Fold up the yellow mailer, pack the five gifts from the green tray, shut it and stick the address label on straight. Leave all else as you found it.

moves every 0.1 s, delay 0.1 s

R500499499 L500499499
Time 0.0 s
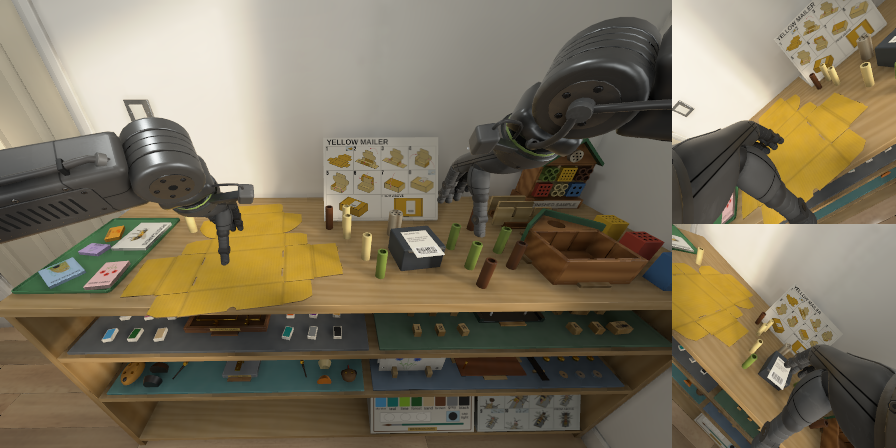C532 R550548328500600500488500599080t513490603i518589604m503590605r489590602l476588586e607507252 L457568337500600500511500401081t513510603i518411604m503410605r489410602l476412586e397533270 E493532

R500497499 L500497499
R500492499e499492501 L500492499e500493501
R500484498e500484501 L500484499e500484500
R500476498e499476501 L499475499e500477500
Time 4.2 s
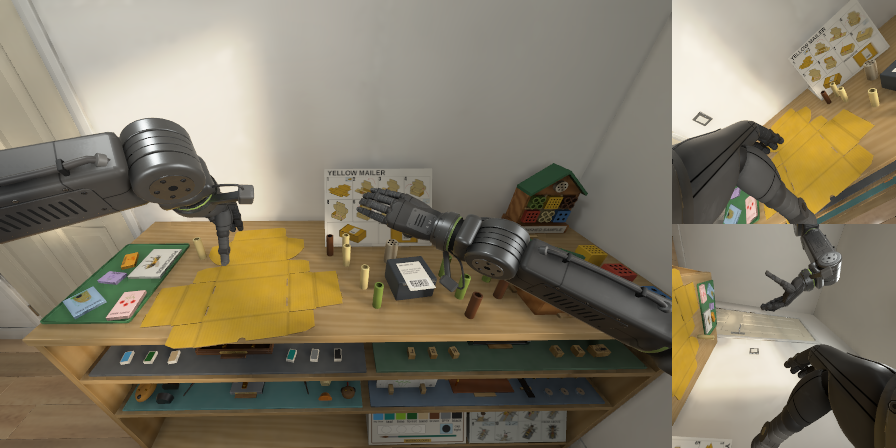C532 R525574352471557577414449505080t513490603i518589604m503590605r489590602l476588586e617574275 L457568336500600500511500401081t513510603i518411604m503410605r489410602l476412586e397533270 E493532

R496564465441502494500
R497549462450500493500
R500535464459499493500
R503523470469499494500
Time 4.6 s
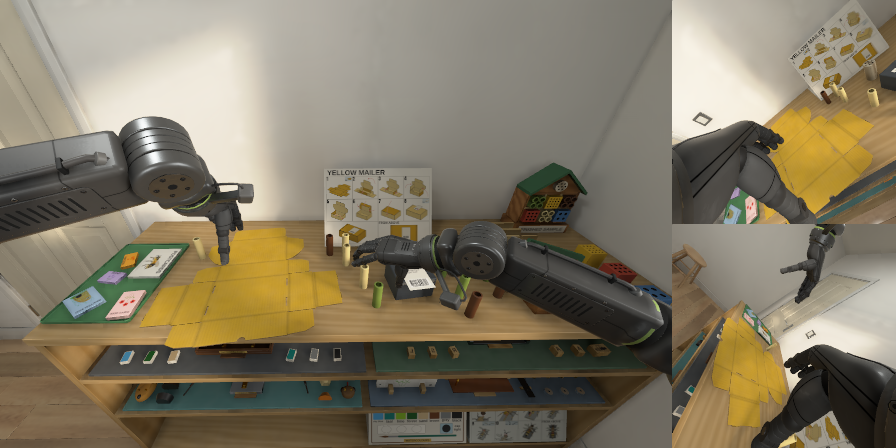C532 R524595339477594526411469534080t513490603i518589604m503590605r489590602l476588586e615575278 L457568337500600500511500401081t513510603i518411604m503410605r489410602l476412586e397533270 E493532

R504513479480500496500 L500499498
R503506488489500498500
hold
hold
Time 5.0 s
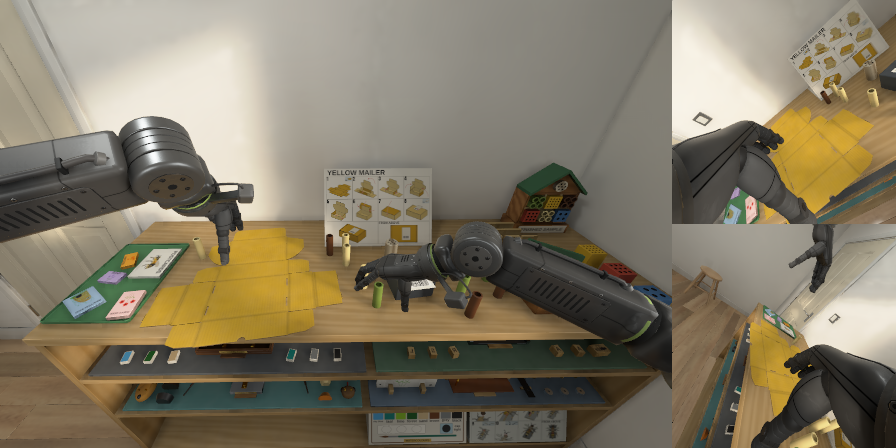C532 R525599333481598508410479539080t513490603i518589604m503590605r489590602l476588586e614574278 L457567336500600500511500401081t513510603i518411604m503410605r489410602l476412586e397533270 E493532

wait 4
R500498498
hold
hold
hold
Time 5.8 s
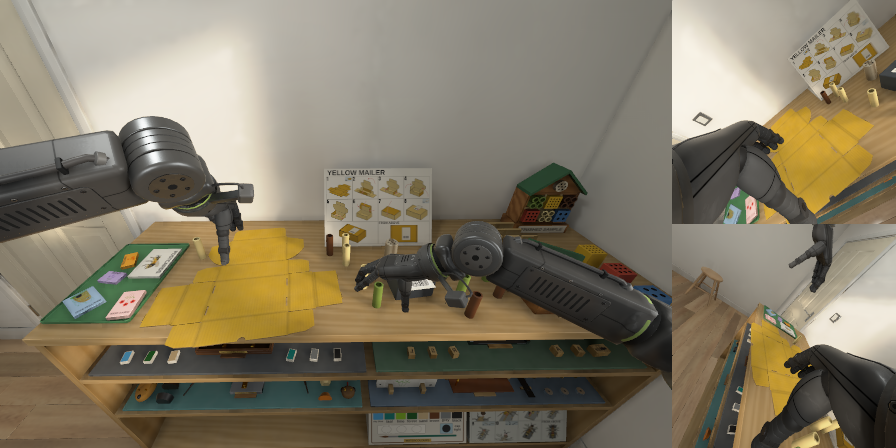C532 R525599332481598508410479539080t513490603i518589604m503590605r489590602l476588586e614574278 L457567336500600500511500401081t513510603i518411604m503410605r489410602l476412586e397533270 E493532

L497520489505506499500e486508489
L494540479510512499500e473522479
R499500499 L492555470513516499500e465533471
L491557467514517498500e465540467
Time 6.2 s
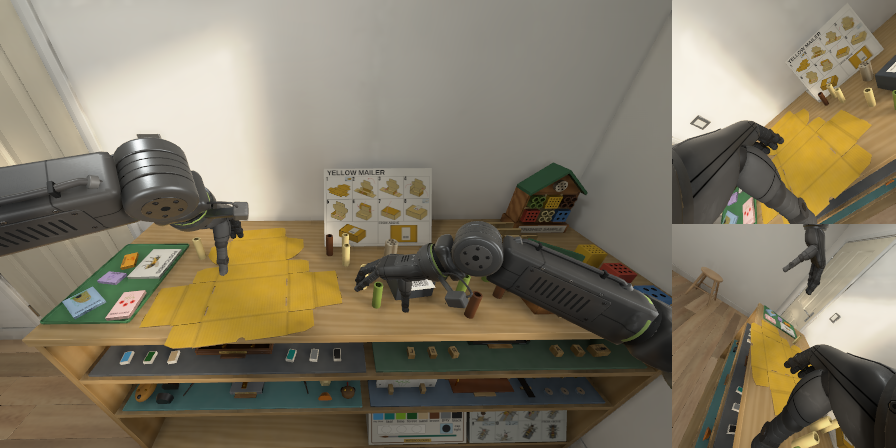C532 R525599332481598508410479539080t513490603i518589604m503590605r489590602l476588586e614574278 L456574334500600505505505400081t513510603i518411604m503410605r489410602l476412586e392536266 E493532

L491558468514517498500e468541464
L492558468514518498500
L493558469514518498500
L494554470513517498500
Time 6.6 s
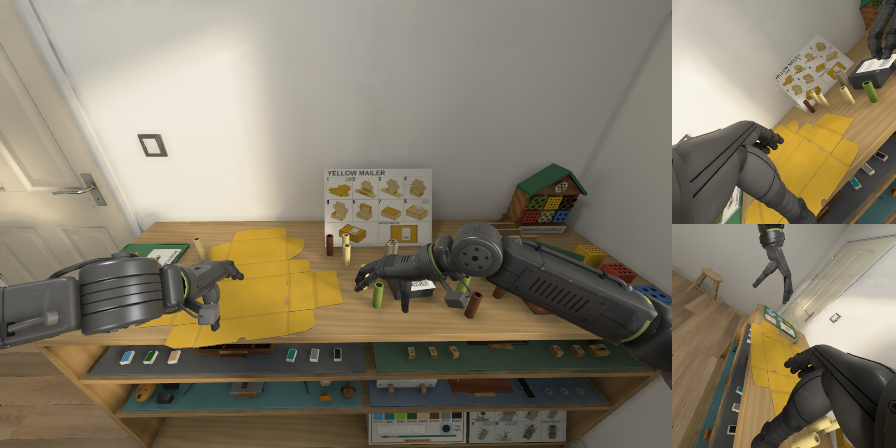C532 R525599333481598508410479539080t513490603i518589604m503590605r489590602l476588586e614575278 L453597323506597524482525405081t513510603i518411604m503410605r489410602l476412586e379554250 E493532

L495537478509511499500
L498518488
L500505496
hold
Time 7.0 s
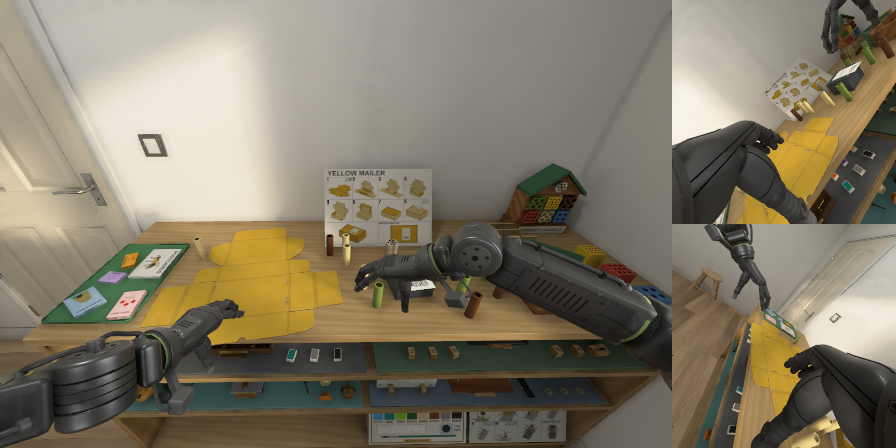C532 R525599333481598508410479539080t513490603i518589604m503590605r489590602l476588586e614575279 L452609317511594533471535411081t513510603i518411604m503410605r489410602l476412586e376561243 E493532

hold
hold
hold
L500498498
L500498498
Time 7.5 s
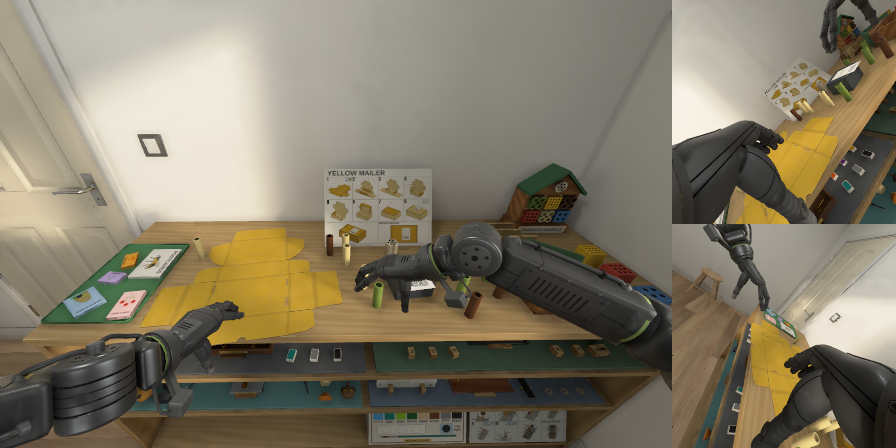C532 R525599333481598508410479539080t513490603i518589604m503590605r489590602l476588586e614575279 L452609316511594533471534411081t513510603i518411604m503410605r489410602l476412586e376561243 E493532

hold
hold
hold
B505504500
B514511501
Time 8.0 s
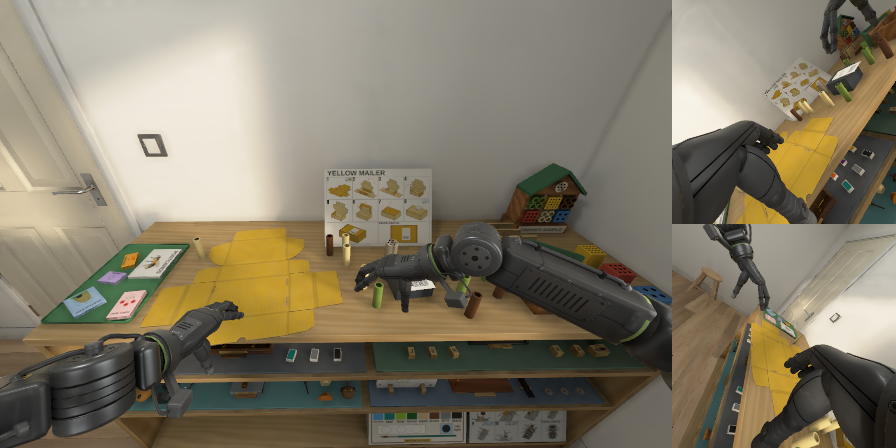C532 R525599333481598508410479539080t513490603i518589604m503590605r489590602l476588586e614575279 L452609316511594533471534411081t513510603i518411604m503410605r489410602l476412586e375561243 E493532

B524519502
B533526503
B540533504
B546537504
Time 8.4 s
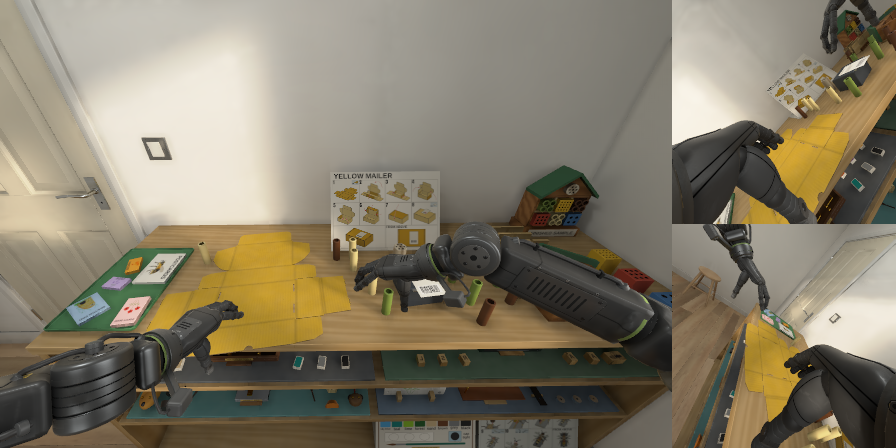C532 R525599333480598508410479539080t513490603i518589604m503590605r489590602l476588586e611575282 L451609317510594533471534411081t513510603i518411604m503410605r489410602l476412586e373561245 E493532

B549540505
B551541505
B550540505
B547538504
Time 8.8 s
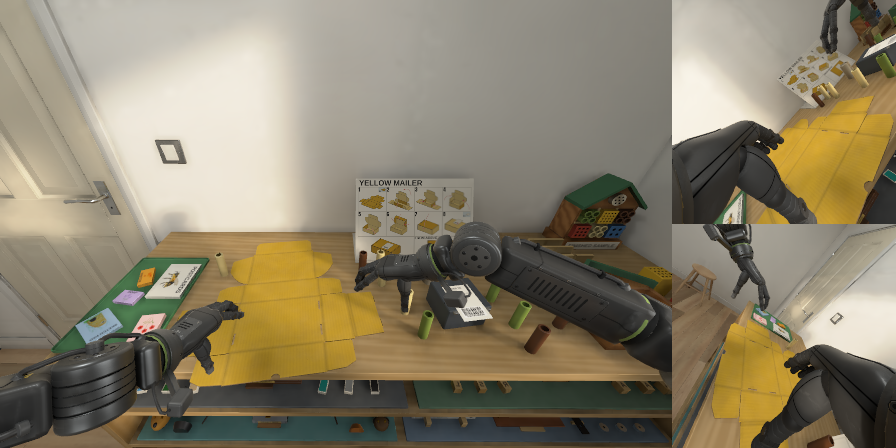C532 R525599333481598508410479539080t513490603i518589604m503590605r489590602l476588586e612575281 L452609316511594533471534411081t513510603i518411604m503410605r489410602l476412586e374561245 E493532

B542534504
B536529503
B527522502
B518514501
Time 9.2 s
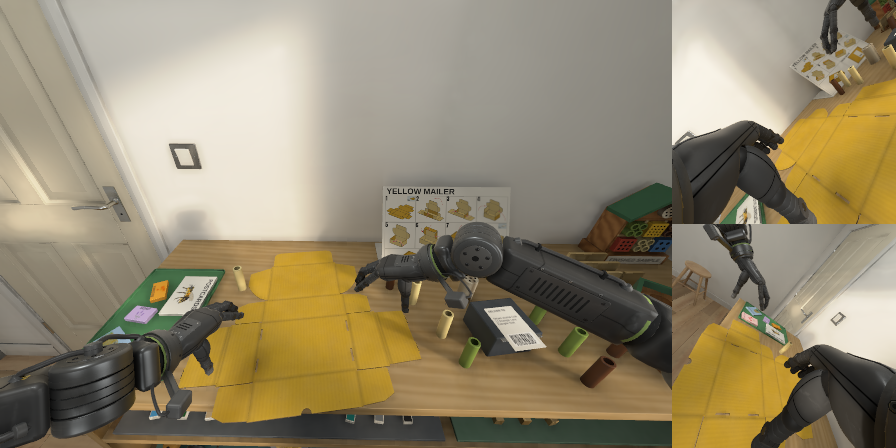C532 R526599332481598508410479539080t513490603i518589604m503590605r489590602l476588586e615574278 L452609316511594532471534411081t513510603i518411604m503410605r489410602l476412586e377561242 E493532

B508506501
hold
hold
hold
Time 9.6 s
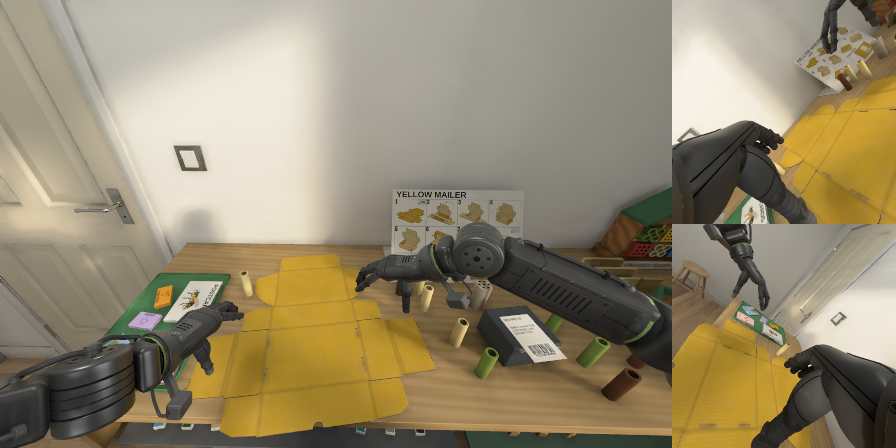C532 R526599332481598508410479539080t513490603i518589604m503590605r489590602l476588586e615574277 L452609315511594533471534411081t513510603i518411604m503410605r489410602l476412586e376561242 E493532

hold
hold
hold
hold
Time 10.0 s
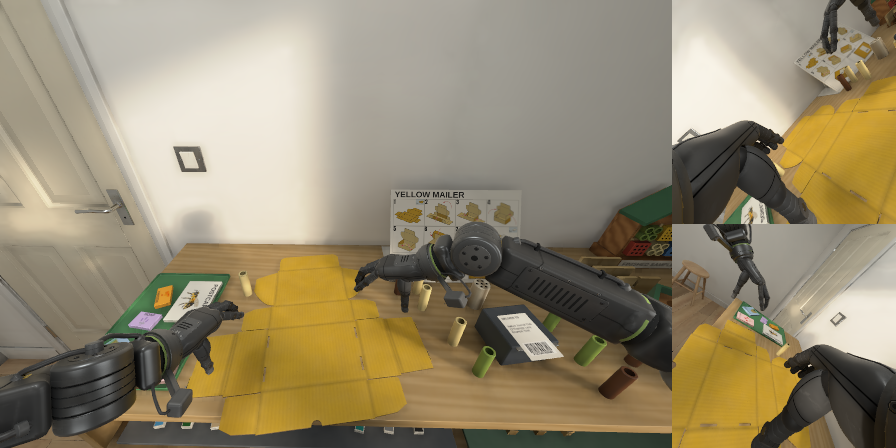C532 R525599333481598508410479539080t513490603i518589604m503590605r489590602l476588586e614575278 L452609316511594532471534411081t513510603i518411604m503410605r489410602l476412586e376561243 E493532

hold
E503507
E511527
E521551
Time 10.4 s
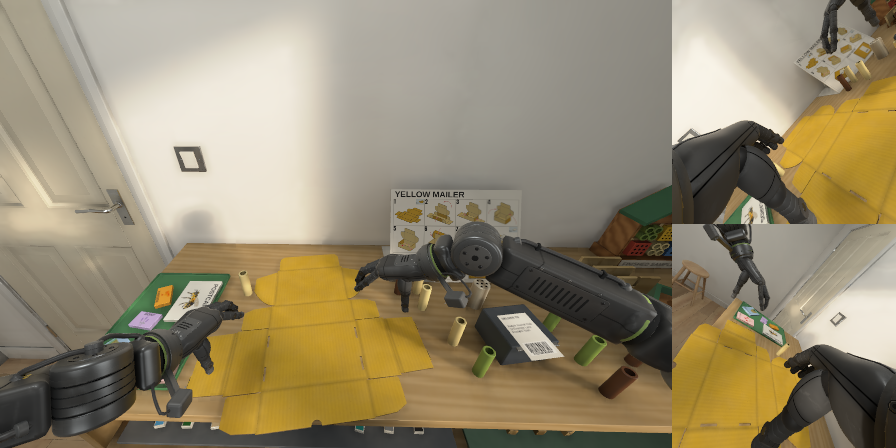C532 R526599333481598508410479539080t513490603i518589604m503590605r489590602l476588586e614574279 L452609316511594533471534411081t513510603i518411604m503410605r489410602l476412586e376561243 E493532

E527566
E524559
hold
hold
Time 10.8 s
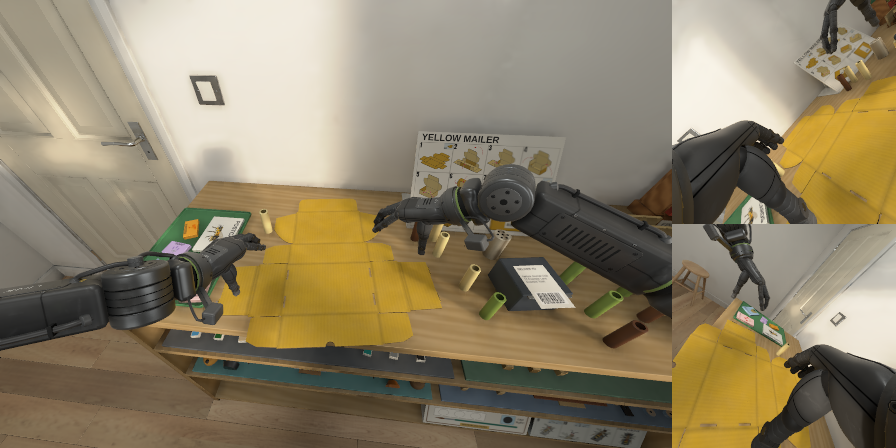C547 R537592332482598510415479548080t513490603i518589604m503590605r489590602l476588586e619568269 L462602323514594531462534414081t513510603i518411604m503410605r489410602l476412586e379554258 E499547

hold
hold
hold
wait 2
R487517505499495497500 L515515487498501501500t500495501i500505501m500505500r500505500l500503502
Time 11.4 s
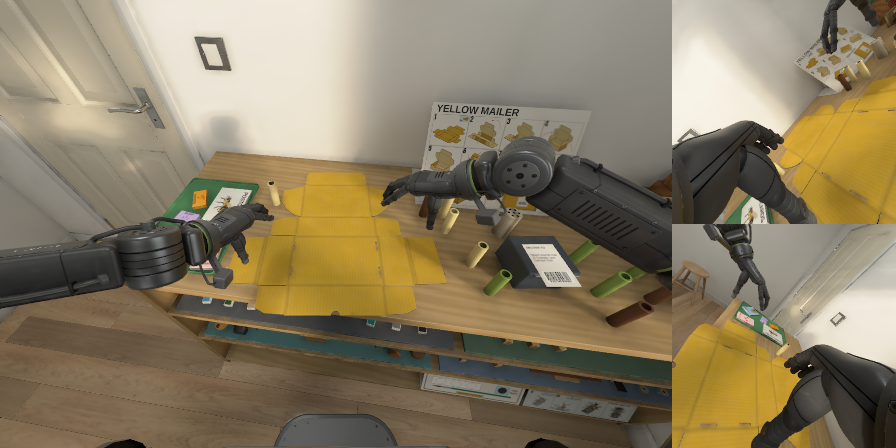C549 R538591332482598510415479549080t513490603i518589604m503590605r489590602l476588586e620567268 L463601324514594531461534415081t513510603i518411604m503410605r489410602l476412586e379553260 E500549

R474534511499489495500 L529531475496502502500t500490501i500510501m500511500r500511500l500508504
R464547516498485493500 L540543467494503503500t500489501i500512501m500512500r500512500l500509504
R463549518498485493500 L542544466494503503500t500487500i500512500m500512500r500512500l501509504
R463549517498485493500 L542545465494503503500t500488500i500511500m500512500r500512500l501507502e533532542
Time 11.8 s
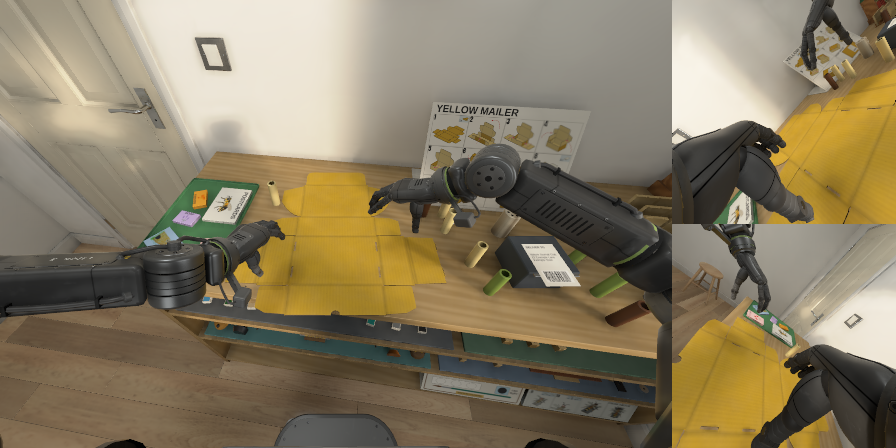C549 R530603336487599506409485538080t513490603i518589604m503590605r489590602l476588586e610574279 L473612316513596526458529414066t513500605i518422606m503421605r490421602l476420590e386560272 E500549

R462548515499484493500 L539546465496503502500t500489500i500510500m500511500r500511500l500510502e536536536
R462549515499484493500 L529553469502503499500t500489500i500505500m500504500r500506500e529545518
R463550515499485493500 L518556475507502496500t500499500i500501500m500501500r500501500l500502500e518549500
R469552513499488494500 L508542483507501496500t500495500i500503500m500502500r500501500l500502500
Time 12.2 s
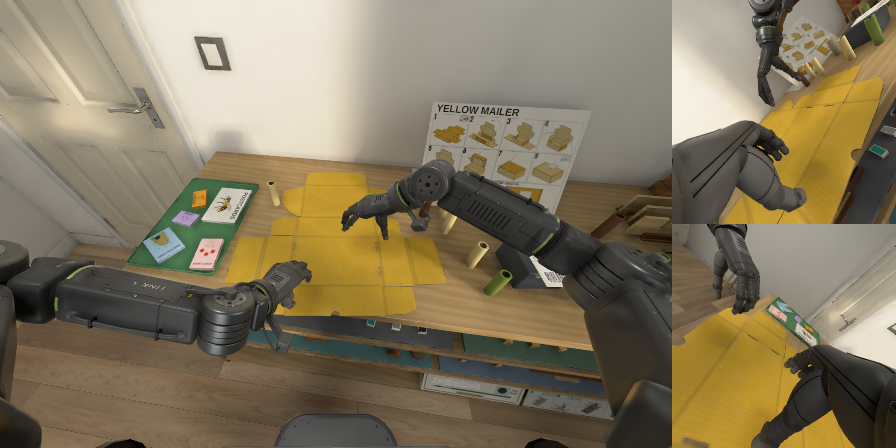C549 R517621342494600501402494520080t513490603i518589604m503590605r489590602l476588586e593581289 L485630305512596524455527415042t513487605i518433606m503432605r490433602l477431592e396575280 E500549

R476553509500491495500 L502521491504501497500t501481496i500512498m500508499
R487543504501494497500 Lt500497500i500502500m500501500r500502500
R495531502 Lt500505500i500498500m500500501
R499520500 Lm500498500
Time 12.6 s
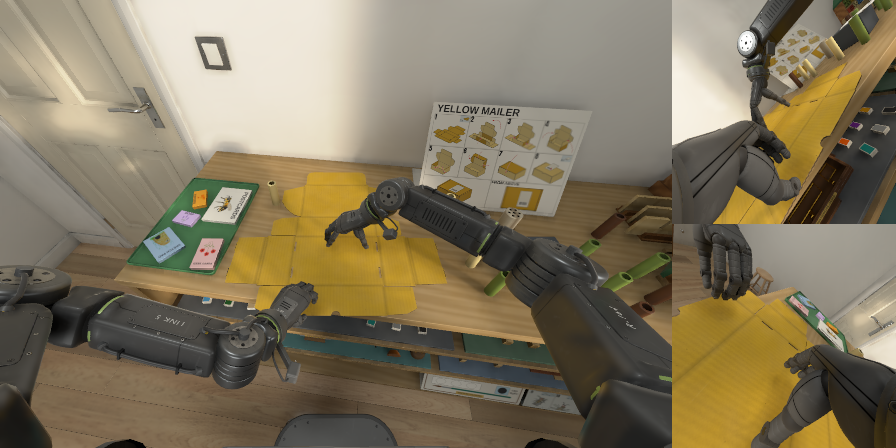C549 R510637345500600499400500510080t513490603i518589604m503590605r489590602l476588586e584586292 L487638302516595529455532417025t513476603i518440605m503437605r490433602l477432592e398580278 E500549

R501515499
R500509499 Lt500502500
hold
hold
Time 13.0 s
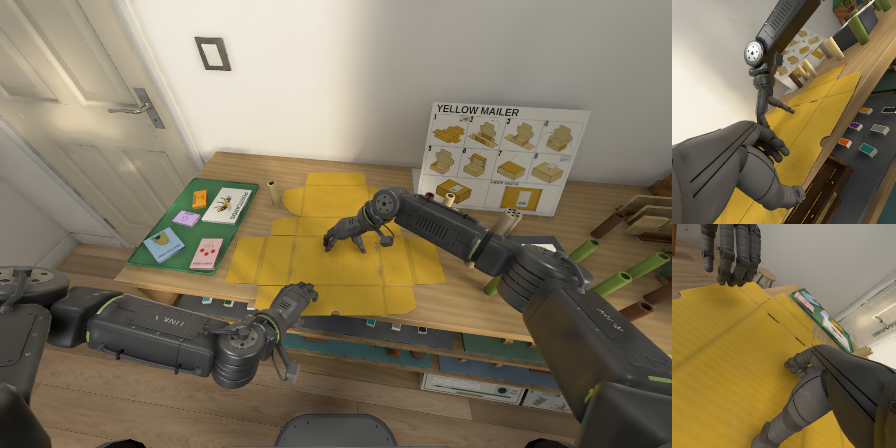C549 R509642346499600501400499509080t513490603i518589604m503590604r489590602l476588586e582589292 L487638302516595529455533417040t513487604i518435605m503435605r490434602l477432592e397580279 E500549

R500506499
hold
Rm500500502
hold
L500500500
L500500501
hold
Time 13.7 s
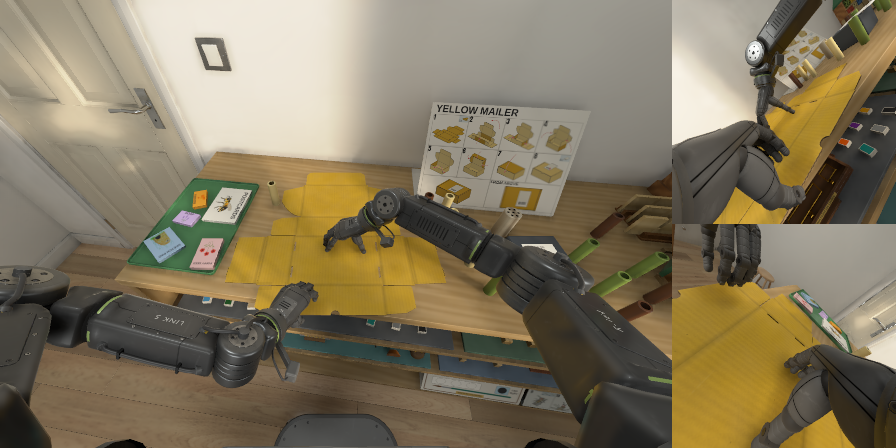C549 R509642346498600501400498509080t513489603i518589604m504589605r489590602l476588586e582589292 L487638303516595528455532417040t513487604i518434605m503435605r490434602l477432592e397580279 E500549

hold
Rt500501500 L500500500
Rm499501502
hold
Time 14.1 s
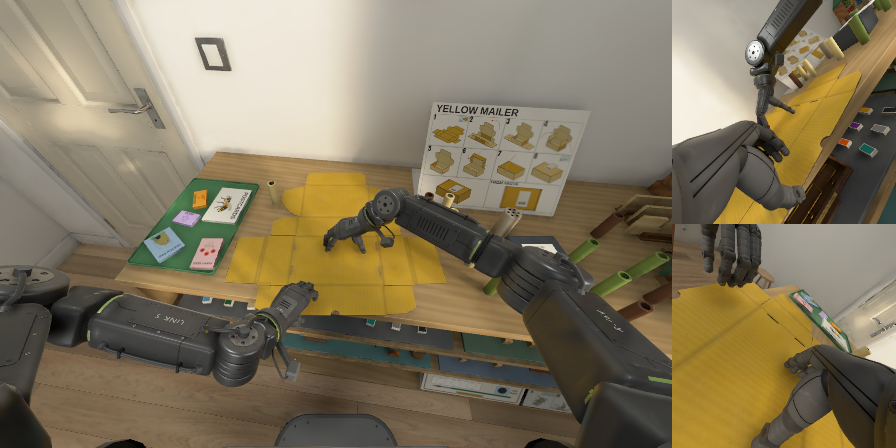C549 R509642346497600501400497509080t513489603i518589604m504589605r489590602l476588586e582589292 L487638303516595528455532417040t513487604i518434605m503435605r490434602l477432592e397580279 E500549

R500508499
R500512499
R500514499
R500514499
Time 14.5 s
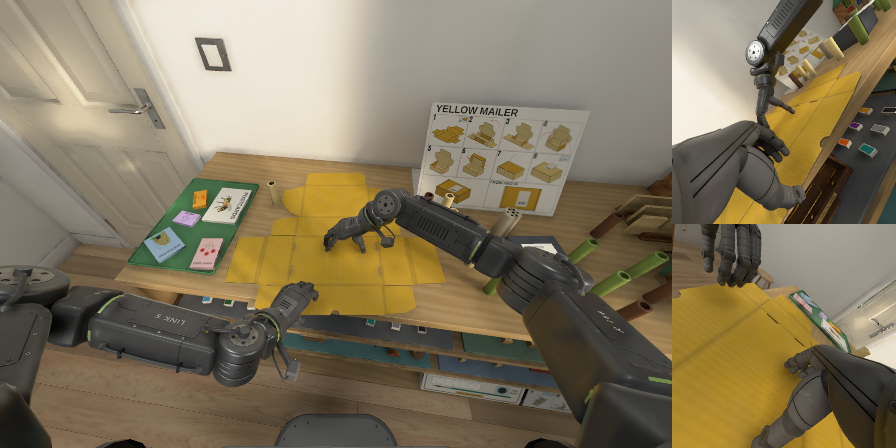C549 R509642347497600502400496509080t513489603i518589604m503590605r489590602l476588586e582589292 L487638303516595529455533417040t513487604i518434605m503435605r490434602l477432592e397580279 E500549

hold
Rt501502501
hold
Rt501502500
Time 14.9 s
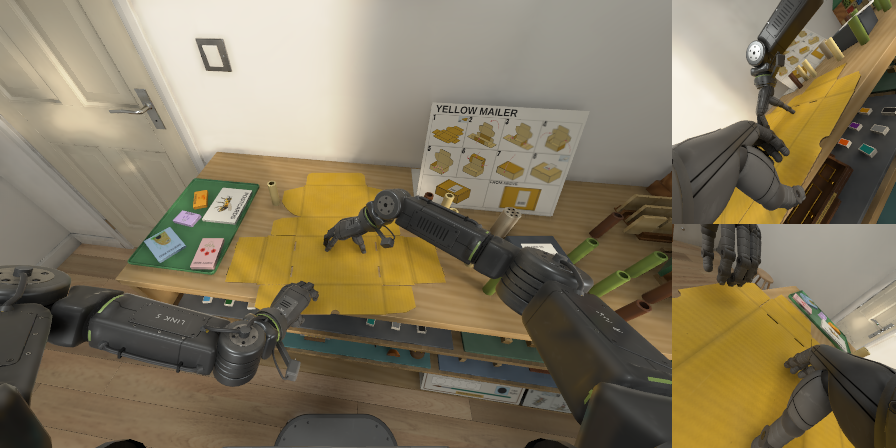C549 R509642347496600502400496509080t513489603i518589604m503589605r489590602l476588586e582590292 L487638303516595529455533417040t513487604i518434605m503435605r490434602l477432592e397580280 E500549

Rt501502500 L499506502503500499500
Rt501503500 L498517503508500496500
Rt501504501 L497522504510500495500
Rt501505501 L497518506510500494500
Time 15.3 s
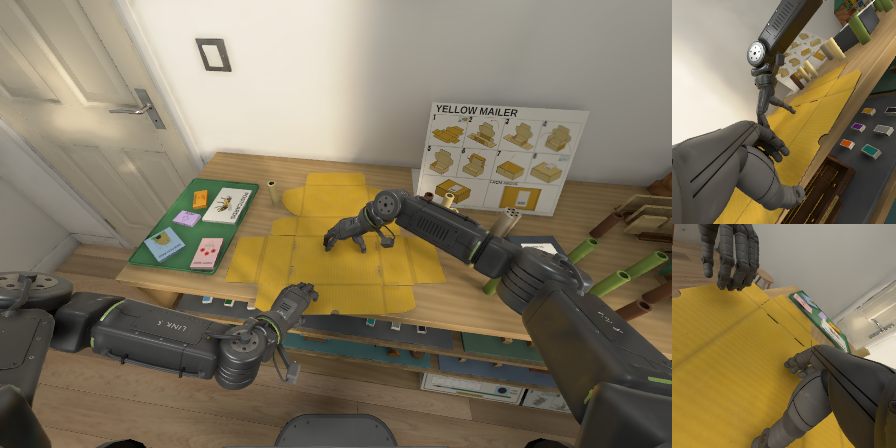C549 R509642347497600502400496509080t513489602i518589604m504590605r489590602l476588586e581590292 L486641304518592534456538419040t513487604i518434605m503435605r490434602l477432592e397582279 E500549

Rt501506502 L498510509508500496500
Rt501507502 L499504511
Rt501507502 L499500511
L499496509
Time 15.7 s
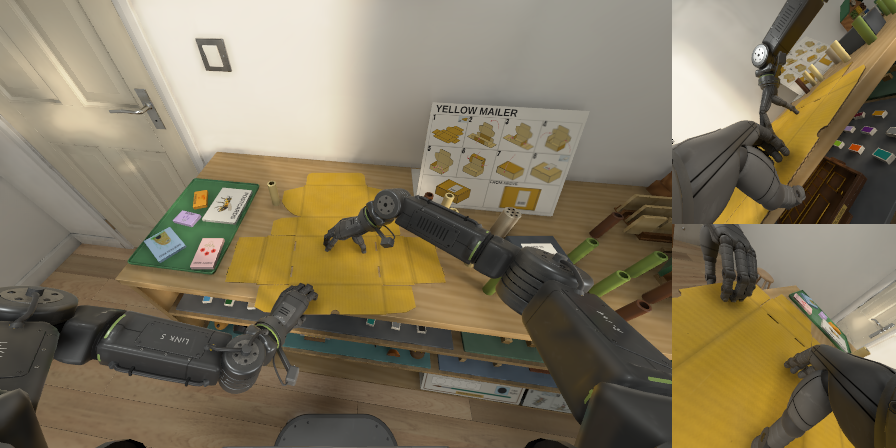C549 R509642347497600502400497509080t513489603i518589604m504590605r489590602l476588586e582590292 L486644307522588542458547423040t513487604i518434605m503435605r490434602l477432592e397586276 E500549

Rt501506501 L499492506e499493504
Rt501505501 L500487503e498492504
L500483503e497491503
Rt501504501 L499480505t499498500e496489503
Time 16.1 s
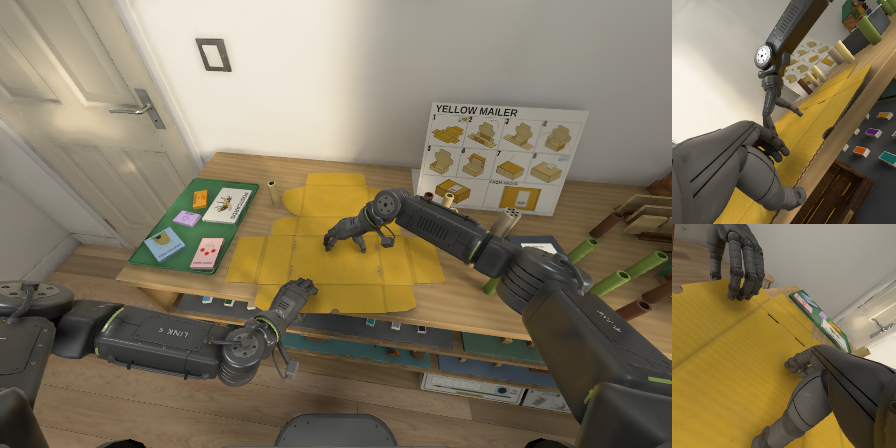C549 R509642347497600502400497509080t513490603i518589604m504591605r489590602l476588586e581589292 L486640309522588542458547423042t513489604i518434605m503435605r490434602l477432592e396584277 E500549

Re496499502 L499477508500502499500t499497500e494485503
L500474511500504499500t499495500e492480503
L500473515500507499500t498494500e491476502
Rm499500502 L500473520501510499500t498493500
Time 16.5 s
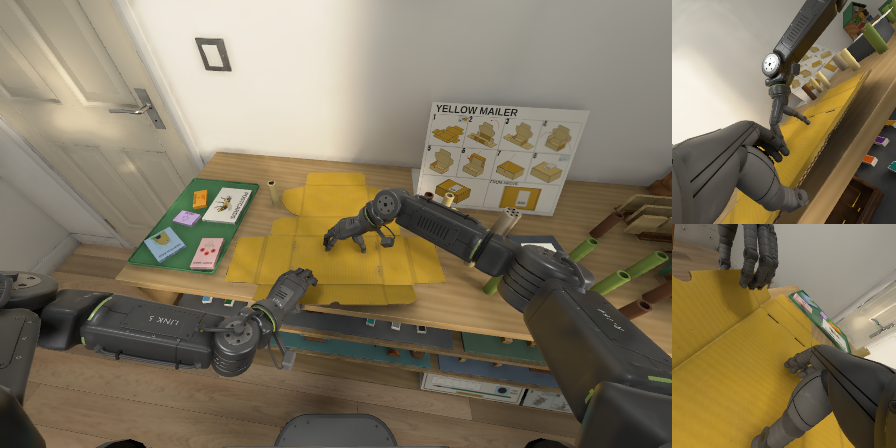C549 R509642347497600502400497509080t513489603i518589604m504590605r489590602l476588586e582589293 L486632312524588541455548424044t513491605i518434605m503435605r490434602l477432592e394578278 E500549

L500476524502512499500t498492499
Rm498499502 L500481528502513499500t498492499
L499487530500511500500t498491499
L498494532497507502500
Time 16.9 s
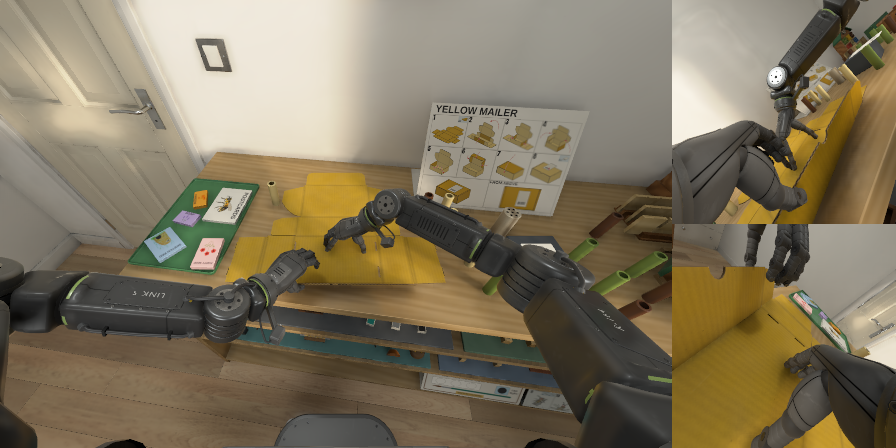C549 R509642347497600502400497509080t513489603i518589604m503590605r489590602l476588586e582589293 L487625320531587539445549433042t513489605i518434605m503435605r490434602l477432592e391570278 E500549

L496500534494503504500t498491499e508478516
L494505535492501507500t497492499
L493510535490500509500
L494515533488499510500
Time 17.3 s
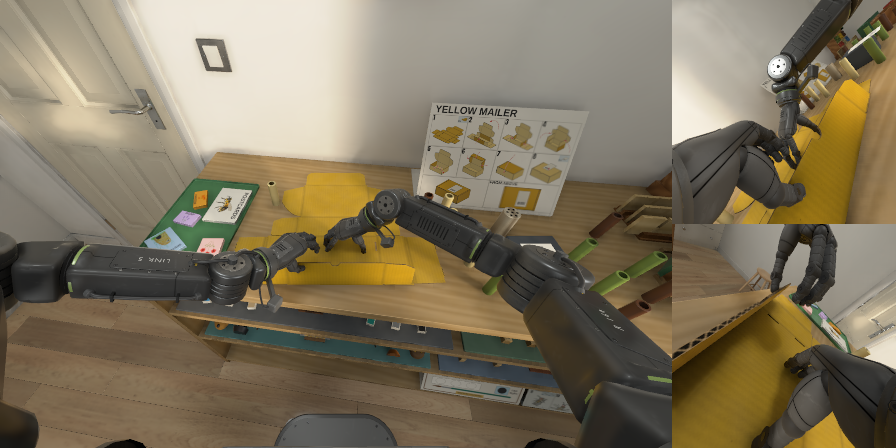C549 R509642347497600502400497509080t513489603i518589604m503590605r489590602l476588586e582589293 L486626331525592530440539430037t515484604i518434605m503435605r490434602l477432592e395562284 E500549

Rm499499502 L496514527490499509500t495497499
L497510518
L497501503499501501500t495500500
L496492488504503497500t495500500
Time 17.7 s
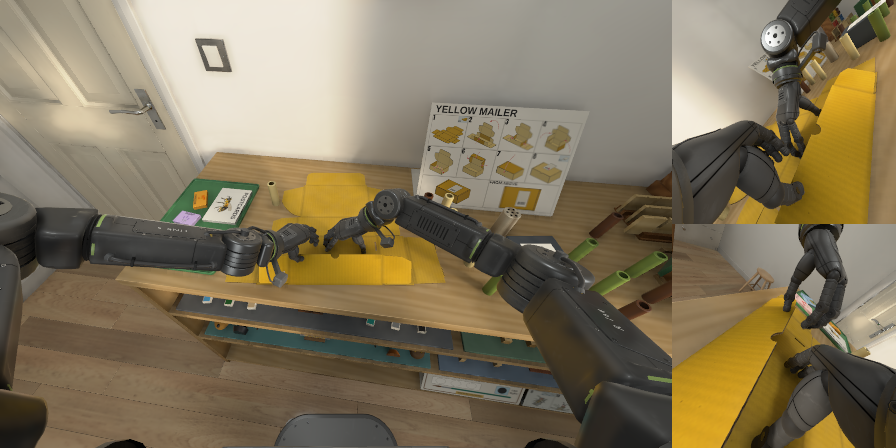C549 R509642347497600502400497509080t513489603i518589604m503590605r489590602l476588586e581589293 L485629337518596522438529427036t514483604i518434605m503435605r490434602l477432592e400557290 E500549

L494486476505505496500
L491485469504507497500t496502500
Rm498498502 L488484467502508498500e477490476
L483482467500509499500t498502500
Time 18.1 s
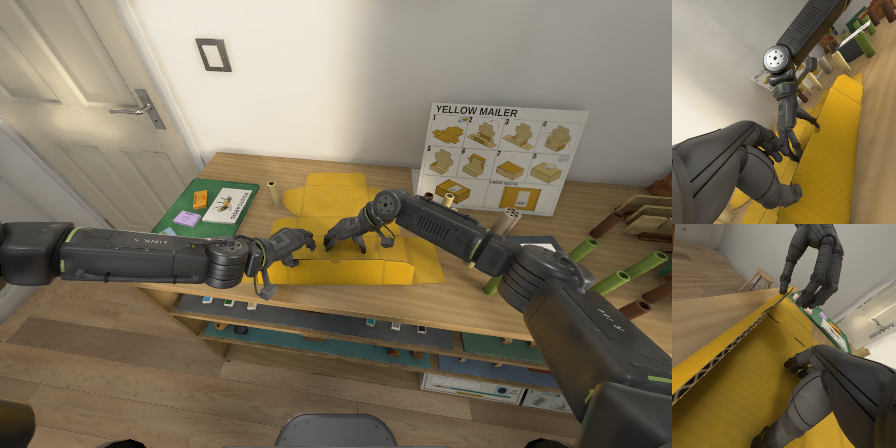C549 R509642347497600502400497509080t513489603i518589604m504590605r489590602l476588586e582589293 L482624327524594525434535433038t510485604i518434605m503435605r490434602l477432592e392557282 E500549

L477476469499509500500t500502500
L470470472499508500500e470477455
L474473479t502502500e475482459
Rt500504500 L484483488500503499500t503501500e485491473
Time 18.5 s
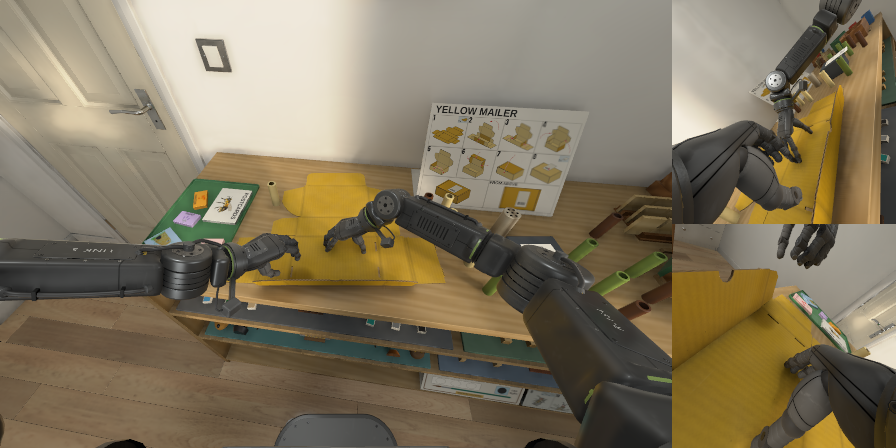C549 R509643347497600502400497509080t513489603i518589604m503590605r489590602l476588586e582589293 L473614317526594523428535439039t510487604i518434605m503435605r490434602l477432592e382549268 E500549

L494494496e494496489
L499500500499501500500e499498498
Rt501505501 Le501499501
hold
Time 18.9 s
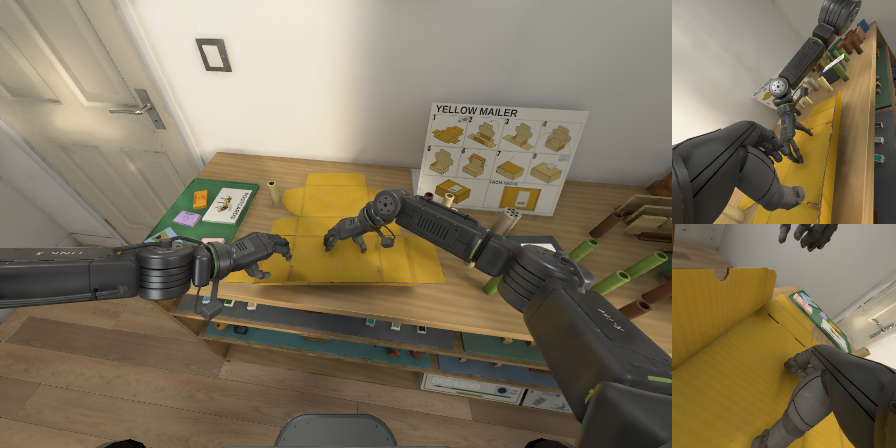C549 R509642347497600502400497509080t513489602i518589604m503590605r489590602l476588586e582589293 L472612315526594523428535440040t512487604i518434605m503435605r490434602l477432592e381548266 E500549

L499500501
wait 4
Rm499498503
L499502503
hold
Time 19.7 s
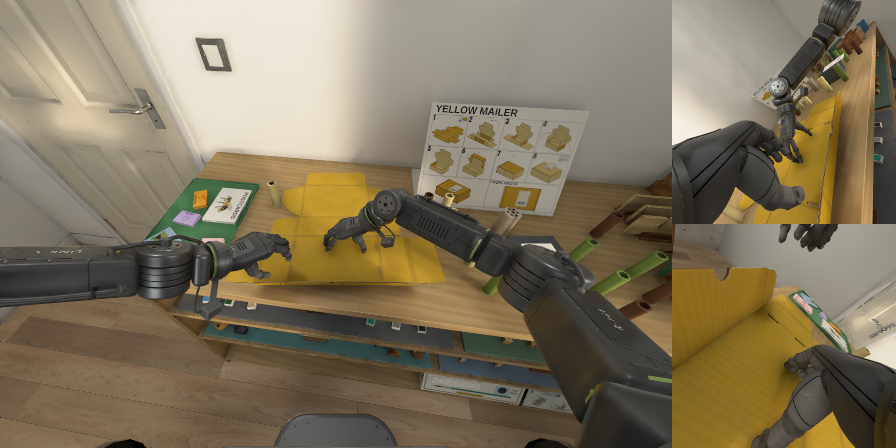C549 R509642347497600502400497509080t513489602i518589604m503590605r489590602l476588586e582589293 L472612315526594522428535440040t512487604i518434605m503435605r490434602l477432592e381548266 E500549

Rt500505501
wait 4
Rm499497502
hold
hold
Rm498497501
hold
hold
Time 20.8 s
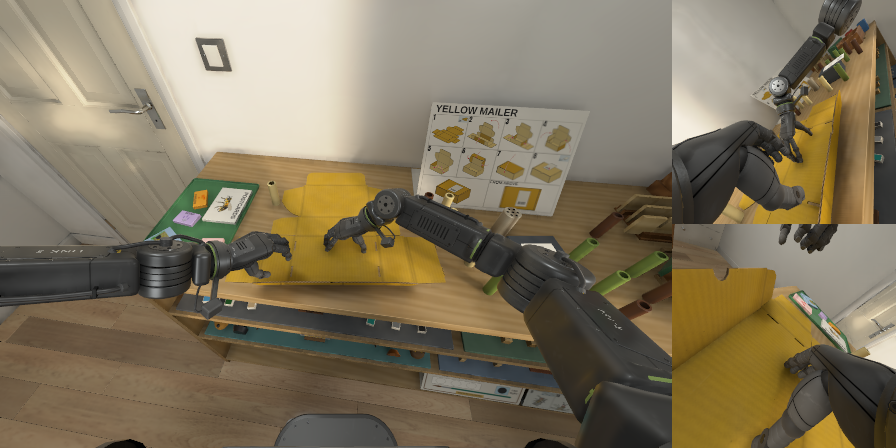C549 R509642347497600502400497509080t513489602i518589604m503590605r489590602l476588586e582589293 L472612316526594522428535440040t512487604i518434605m503435605r490434602l477432592e381548266 E500549

hold
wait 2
Rm499497503e495503500 L494523491501500499500t500501500i500499500m500499500r500499500l500499500e494526487
L489544484502500497500t500507500i500493500m500493500r500493500l500494500
L487552491501498498500m500492500r500492500l501495500
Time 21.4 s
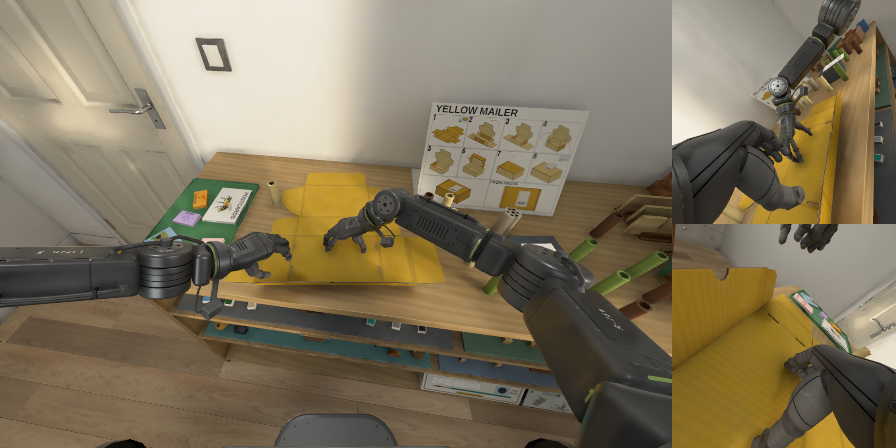C549 R509642347497600502400497509080t513490602i518589604m503590605r489590602l476588586e581589293 L471616314527594523428535441041t512487604i518434605m503434605r490434602l477431592e379555263 E500549

L490543505501497499500i500494500r500494500
L496526511500497500500l500498500
L499513508
hold
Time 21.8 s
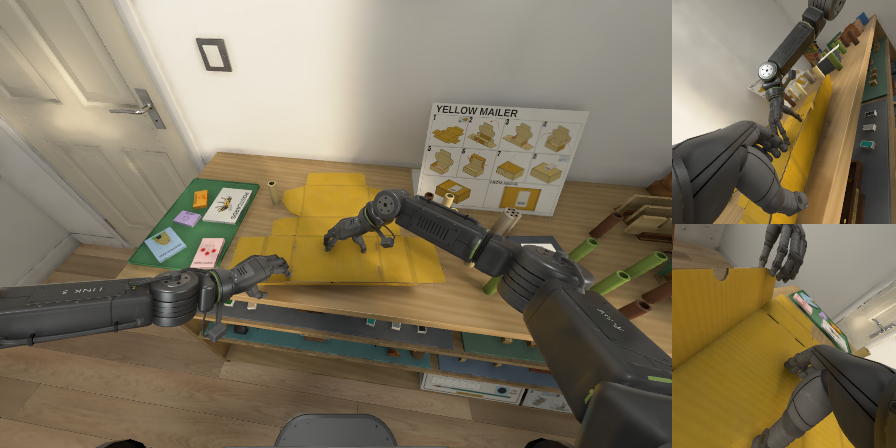C549 R509642347497600502400497509080t513490602i518589604m503589605r489590602l476588586e582589293 L469630314528593524430537439054t512494604i518427605m503427605r490427602l477426592e380563262 E500549

hold
hold
Rm499498503
L498497508500504499500
L496491519500511499500
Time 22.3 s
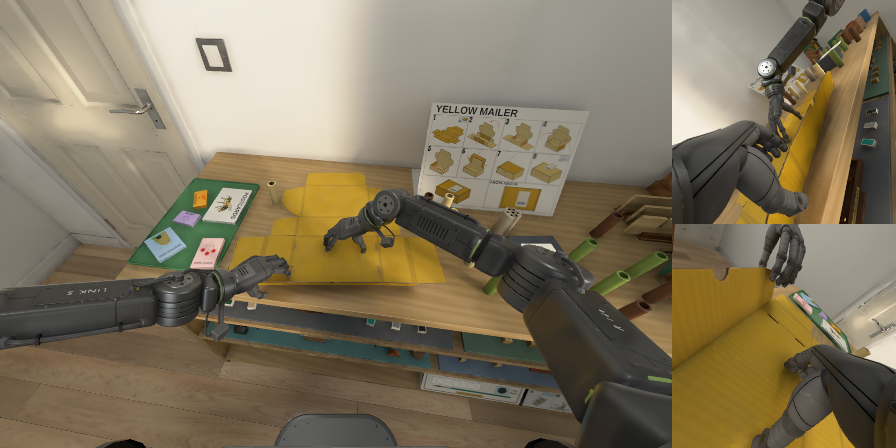C549 R509642347497600502400497509080t513490602i518589604m503590605r489590602l476588586e582589293 L469630315528593525430537439055t512494604i518427605m503427605r489427602l477426592e380564262 E500549

L496486531500518499500
L501486537500521500500
L508489537500522500500
L516493532500522501500
